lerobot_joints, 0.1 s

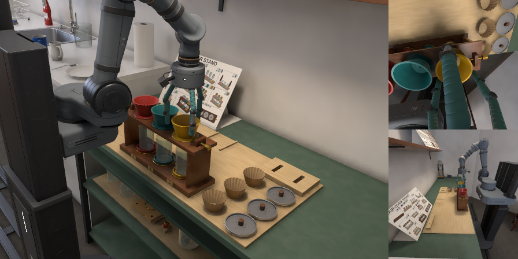R joints 86 -75 4 128 -15 56 -61, 319 -203 1005, -1 0 -100, 58 -82 -1, 105. Torso joints 771. Base. Camera -359 -934 1500, 62 63 -46, 73 -68 5
{"j1.pos": 85.6, "j2.pos": -74.9, "j3.pos": 4.4, "j4.pos": 127.9, "j5.pos": -14.9, "j6.pos": 56.2, "j7.pos": -60.9, "grip.pos": 82, "t1.pos": 770.7, "forward.pos": 0.0, "left.pos": 0.0, "turn_left.pos": 0.0}

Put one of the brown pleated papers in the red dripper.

{"j1.pos": 84.7, "j2.pos": -72.6, "j3.pos": 0.2, "j4.pos": 122.8, "j5.pos": -18.3, "j6.pos": 67.2, "j7.pos": -65.0, "grip.pos": 51, "t1.pos": 770.7, "forward.pos": 0.0, "left.pos": 0.2, "turn_left.pos": 0.0}
